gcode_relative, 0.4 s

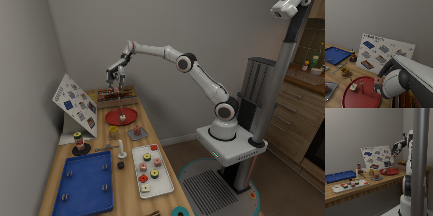R 597 -433 1038, 3 45 -89, 100 -7 0, 7, tips 20 55 176, 22 103 178, 9 64 89, -15 61 79, -31 60 72. Base. Camera 768 667 1481, -36 -80 -48, -91 41 0

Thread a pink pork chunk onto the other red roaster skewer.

G91 G1 X-5.8 Y13.5 Z-18.7 A-0.3 B-0.3 C0.4 S0.0
